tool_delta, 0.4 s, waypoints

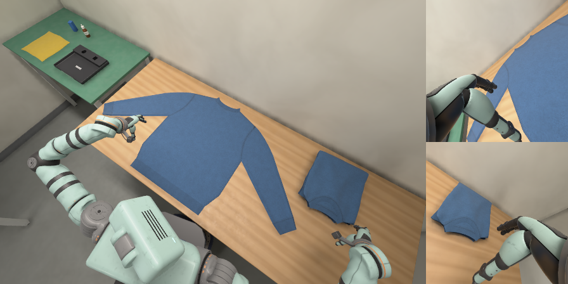R 505 776 -12, 0 100 0, 86 0 52, 81, tips 13 -10 103, 18 89 104, 3 90 105. L -334 771 428, 0 100 0, -33 0 -94, 81, tips 13 10 103, 18 -89 104, 3 -90 105. Base. Camera 1048, 1 90 43, 100 -1 0

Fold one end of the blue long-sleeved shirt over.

R509493503500500492493t500509501i500491501m500490500 L500500500500500500500
